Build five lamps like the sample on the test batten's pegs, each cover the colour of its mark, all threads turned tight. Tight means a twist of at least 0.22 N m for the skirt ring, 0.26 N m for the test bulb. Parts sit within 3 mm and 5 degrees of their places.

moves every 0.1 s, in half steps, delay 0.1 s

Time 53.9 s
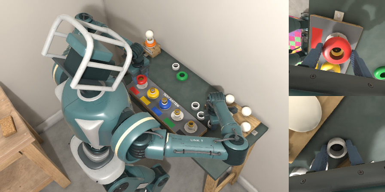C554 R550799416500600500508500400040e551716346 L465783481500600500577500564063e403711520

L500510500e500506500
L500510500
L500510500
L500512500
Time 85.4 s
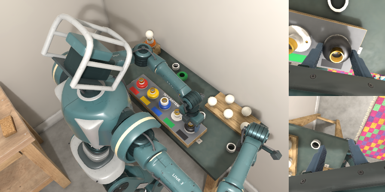C554 R569761355500600500465500406050e524706294 L524788410500600500564500423062e475718465

L500510500
L500508500
L500506500
L500504500
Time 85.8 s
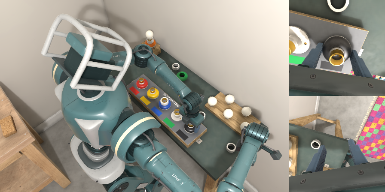C554 R569761355500600500465500406050e524706294 L524790410500600500564500423062e475719464

hold
hold
L500502500500500500512
hold
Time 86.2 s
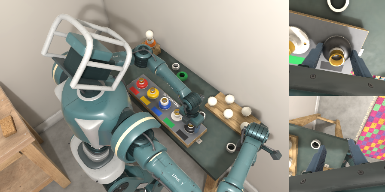C554 R569761355500600500465500406050e524706294 L524790410500600500564500423062e475719464

hold
hold
L500490500
L500474500
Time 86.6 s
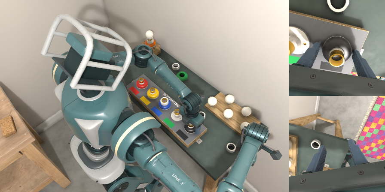C554 R569761355500600500465500406050e524706294 L524791410500600500564500423074e475719464

R501506506500494500506 L499454510500496500506
R500518518500482500500 L499438526500494500500
R501532537500464500500 L499442551499494502500
R499544554500446500500 L497464578499492502500
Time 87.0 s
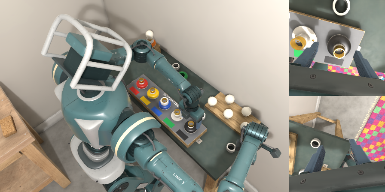C554 R569763357500600500474500403056e525707295 L524780413500600500566500425080e474714467

R497554566500434500500 L496490598500492500500
R497562573500426500500 L495506606500492500500
R495564574500424500500e545518553 L495514606500492500500
R495562571500428500500e542516556 L497516604500492500500
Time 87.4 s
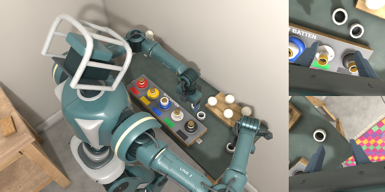C554 R568777374499600500530500405056e535711306 L523779437500600499571499429080e466712485

R497550560501438498500 L497514604502492501500
R498540546500452500500 L497514604502490501500
R498526530500468500500 L497514604500490500500
L495516606500492500500
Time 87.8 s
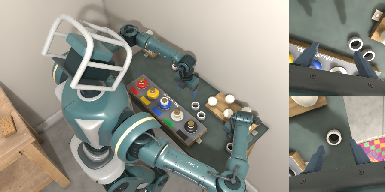C554 R567786384500600500563500422056e541715315 L522782459500600500575500434080e458713495

L494514604500492500500
R500500500 L495514603500492500500
R500500500500500500500 L496514601500492500500
L497512597502492501500
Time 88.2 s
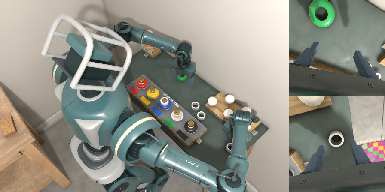C554 R567786384500600500564500423056e541715315 L521785481500600499579500439080e450715502

L498510584503494500500
L497508563501494498500
L499506541
L500502518
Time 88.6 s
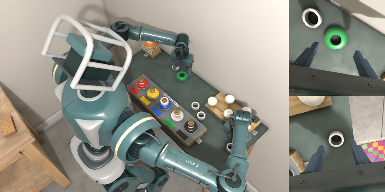C554 R567786384500600500564500423056e541715315 L521787495500600500582500442080e448716504

hold
L500500500
hold
R499508502 L500508500
R499524502 L500524500
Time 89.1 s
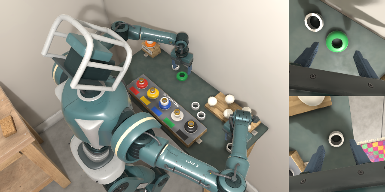C554 R567786384500600500564500423056e541715315 L521787496500600500582500442080e448716504

R499542502 L500542500
R500552500 L501552498
R500548500 L501548498
R500536500 L500534500
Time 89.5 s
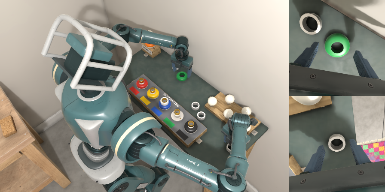C554 R567794384499600499564500423056e541717317 L521794496500600500582500442080e448720503

R500522500 L500520500500500500500
L500510500
hold
hold
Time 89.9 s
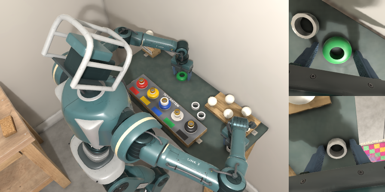C554 R567799385500600500564500423056e542719318 L521800496500600500582500442080e449723501

R500500500501500498477 L500500500500500500477
hold
hold
hold
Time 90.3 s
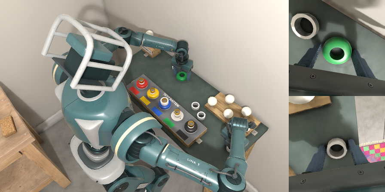C554 R567799384500600500564500423047e542719318 L521800496500600500582500442066e449723501

hold
hold
R500500500500500500492 L500500500500500500494
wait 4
L500478497
L499458492
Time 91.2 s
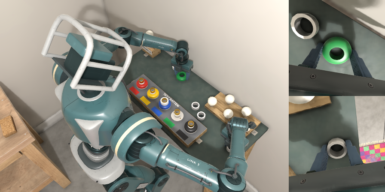C554 R567799384500600500564500423039e542719318 L521799496500600500582500442061e449723501

L494446466
L489446439e498462509
L485454412
L482468397
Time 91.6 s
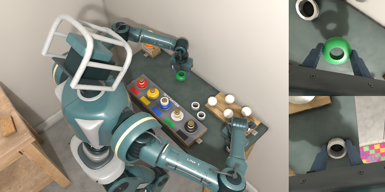C554 R567799384500600500564500423039e542719318 L519788487500600500582500442061e448717504

L480476390
L480476390
L482476391
L483476389
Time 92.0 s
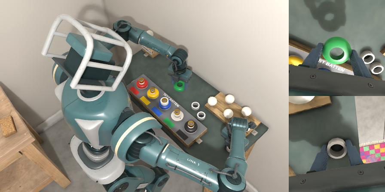C554 R567799384500600500564500423039e542719318 L515782461500600500582500442061e453712500

L483476389
L482476391
L482476394
L483482402
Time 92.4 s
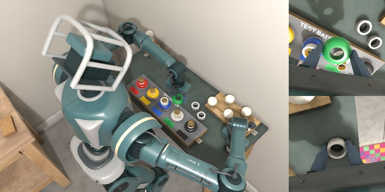C554 R567799384500600500564500423039e542719318 L511778440500600500582500442061e459710494

L486498429
L493514455
L497516479
hold
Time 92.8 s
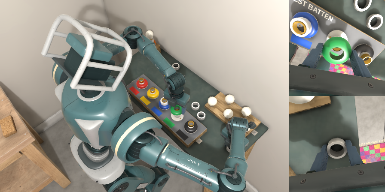C554 R567799385500600500564500423039e542719318 L509778426500600500582500442061e465711486

hold
hold
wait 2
L500504503
L502508504
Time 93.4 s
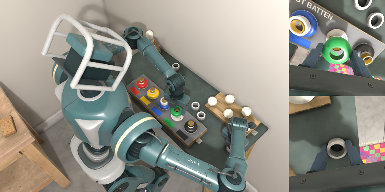C554 R567799384500600500564500423039e542719318 L509778426500600500582500442061e465711486

L502508504
L502508504
L502508504
L502510504
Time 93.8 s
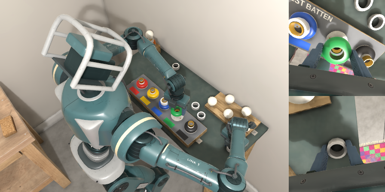C554 R567799384500600500564500423039e542719318 L509780427500600500582500442061e465712487

L500510503
L500510500
L500510500
L500512500
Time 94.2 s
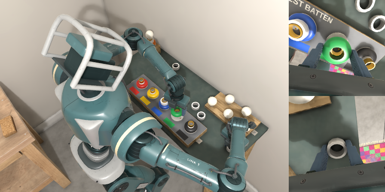C554 R567799384500600500564500423039e542719318 L509782428500600500582500442061e465713487

L500512500
L500510500
L500510500
L500510500
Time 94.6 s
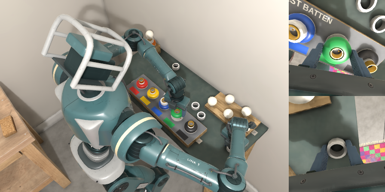C554 R567799384500600500564500423039e542719318 L509785428500600500582500442061e465714486

L500510500
L500510500
L500510500
L500510500
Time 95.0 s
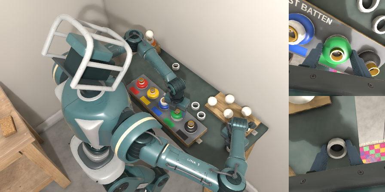C554 R567799384500600500564500423039e542719318 L509787428500600500582500442061e465716486

L500510500
L500510500
L500510500
L500510500
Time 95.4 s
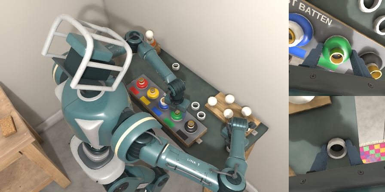C554 R567799384500600500564500423039e542719318 L509789428500600500582500442061e465717486

L500508500
L500506500
hold
hold
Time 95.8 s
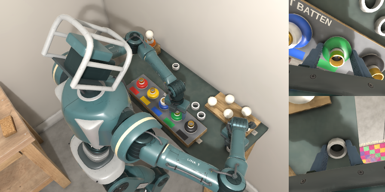C554 R567799384500600500564500423039e542719318 L509791428500600500582500442061e465718486

L498502499500500500513
hold
L500500500
hold
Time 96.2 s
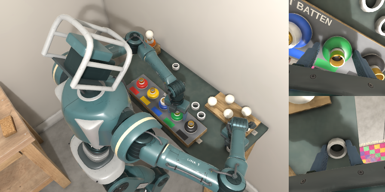C554 R567799384500600500564500423039e542719318 L509791428500600500582500442074e465718486

L500496500
L500484500
L504470501
L523466514500496500500
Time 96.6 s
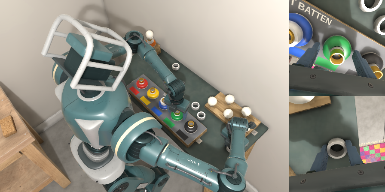C554 R567799384500600500564500423039e542719318 L509789428500600500582500442074e465717486

L542472527500494500483
L562488541500494500500
L572504547500494500500
L572510547500492500500
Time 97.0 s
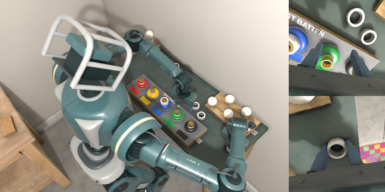C554 R567799384500600500564500423039e542719318 L519784434500600500584500445059e465714485

L565510544500494500500
L553508534500496500500
L538506524500496500500
L521502512
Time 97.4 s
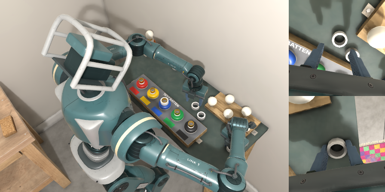C554 R567799384500600500564500423039e542719318 L533786443499600499586500449057e469717479

hold
L500500500501500498500
hold
hold
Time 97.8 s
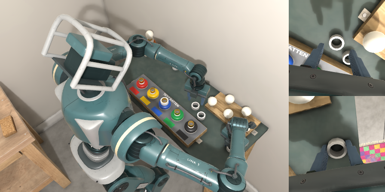C554 R567799384500600500564500423039e542719318 L534786443500600500586500450057e469717479

L500518500
L499538502
L499552502
L500552500
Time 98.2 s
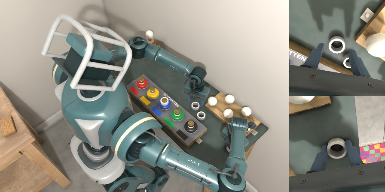C554 R567799384500600500564500423039e542719318 L534793444500600500586500450057e469720478

L500542500
L500526500
L500512500
hold
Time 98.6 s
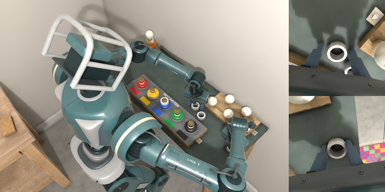C554 R567799384500600500564500423039e542719318 L533799444500600500586500450057e469724476

L500500500
L500500500500500500477
hold
hold
hold
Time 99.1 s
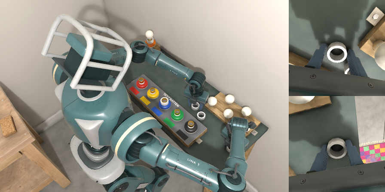C554 R567799384500600500564500423039e542719318 L534799444500600500586500450044e469724476

hold
hold
L500500500500500500492
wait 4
L499480502500474500500
L496458502500444500500
L485444506500416500500
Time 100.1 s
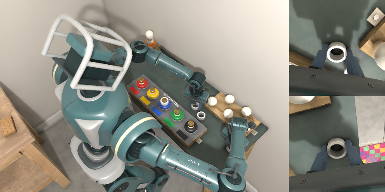C554 R567799384500600500564500423039e542719318 L533798444500600500590500456039e469723477

L471442510500400500500
L457450517500390500500
R500496500500498500500 L448462522499388502500
R497482500500494500500 L441474524499388502500
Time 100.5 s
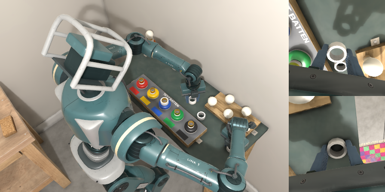C554 R567799384500600500564500423039e542719318 L528786446500600500597500523039e465717485

R492466504500490500500 L437480523500388500500
R472458515499482502500 L434482523500386500500
R449458530499476502500 L435484524500388500500
R430460540500470500500 L437486526499388502500e452484546
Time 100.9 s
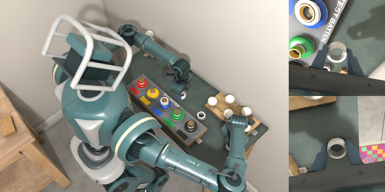C554 R563792387500600500571500430039e542717317 L513781451500600500540500591039e454713499

R420460543500466500500 L437486526499388502500e453484541
R416460545500466500500 L435484524500388500500e448490540
R415462546499466502500 L434484526500388500500
R416462547499466502500 L436484527499386502500
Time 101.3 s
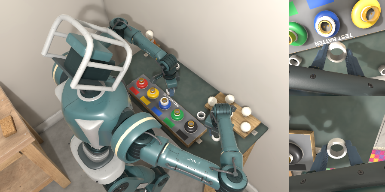C554 R546784396500600500586500449039e544716322 L499778457501600500461500592039e443711508

R418462546500466500500e520494554 L437486526499386502500
R422464544500466500500 L437486523499388502500
R428470539499470502500 L437488523500390500500
R447492529500476503500 L448504519500400500500
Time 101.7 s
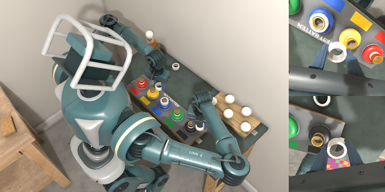C554 R530777404501600500595499469039e548715331 L487775461500600500410500543039e433711513

R466510519502484501500 L464518515499418502500
R485514508500492500500 L482516506499452502500
L495506503502482501500
L500500500
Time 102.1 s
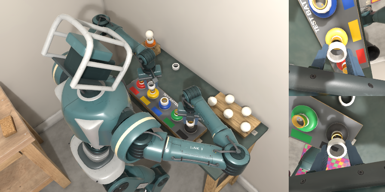C554 R522777408500600500598500482039e549717338 L479777464500600499401500487039e425713516

L501498498500500500500
L501500498
L503504500e503494500
L503508497
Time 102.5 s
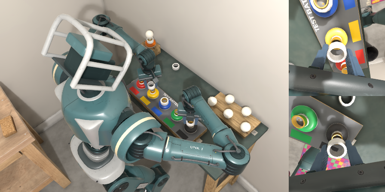C554 R522777408500600500598500482039e549717338 L479777464500600500401500485039e425713516

L504510495
L502512494
L501512496
L501510496
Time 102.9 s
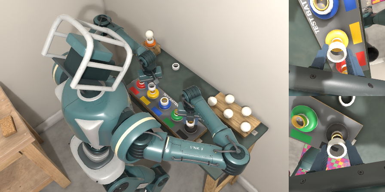C554 R522777408500600500598500482039e549717338 L480779463500600500401500485039e427713515

L502510494
L503510497
L500510500
L500510500
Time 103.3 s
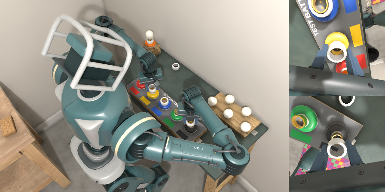C554 R522777408500600500598500482039e549717338 L480781463500600500401500485039e427715515

L500512500
L500512500
L500512500
L500508500
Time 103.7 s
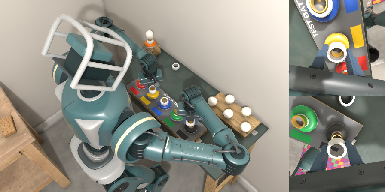C554 R522777408500600500598500482039e549717338 L480784463500600500401500485039e427716515

L500506500
hold
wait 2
R500504503
R503508505
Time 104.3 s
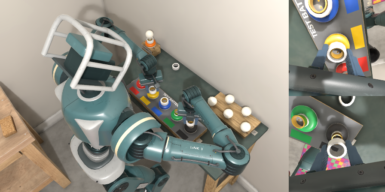C554 R522777408500600500598500482039e549717338 L480784463500600500401500485039e428716515

R505510507
R503510505
R503510505
R503510505
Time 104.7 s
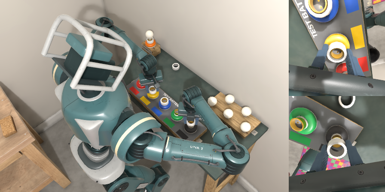C554 R523779410500600500598500482039e549718339 L480784463500600500401500485039e428716515

R503510505
R502510504
R500510503
R500510500
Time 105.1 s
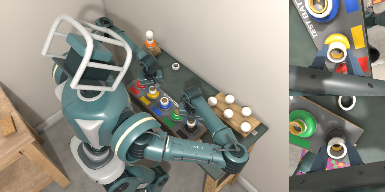C554 R523781411500600500598500482039e549719340 L480784463500600500401500485039e428716515

R500510500
R500512500
R500512500
R500510500
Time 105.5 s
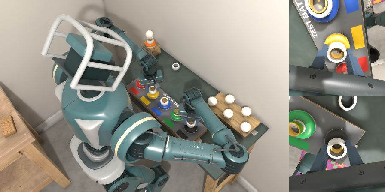C554 R523783411500600500598500482039e549720340 L480784463500600500401500485039e428716515

R500508500
hold
R502504501
hold
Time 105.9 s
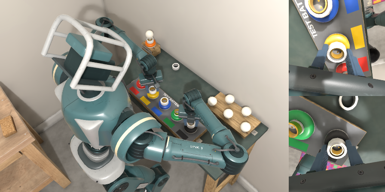C554 R523785410500600500598500482039e549721340 L480784463500600500401500485039e428716515

hold
R502502501500542500500 L499506502
R502504501500584500500 L499508502500506500500
R502504501501610498500e498506499 L499508502500542500500
R503504500501618498500 L499508502500582500500
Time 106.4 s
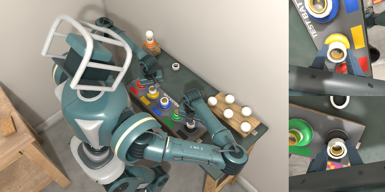C554 R523785410500600500589500454039e549722340 L480784463500600500401500487039e428716515

R503502500500622500500 L499508502500608500500
R502502501500622500500 L500504500500616500500
R502502501500622500500 L500504500500620500500e506482499
R502502501501620498500 L500504500500622500500
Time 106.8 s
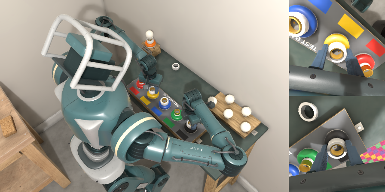C554 R523785410500600499523499403039e548723340 L480785463500600500416500554039e428715515

R502502501503622500500 L499504502500622500500
R502502501501622498500e498508496 L499504502500622500500
R502502501501622498500 L499504502500622500500
R502502501501622498500 L499504502500622500500e503484500
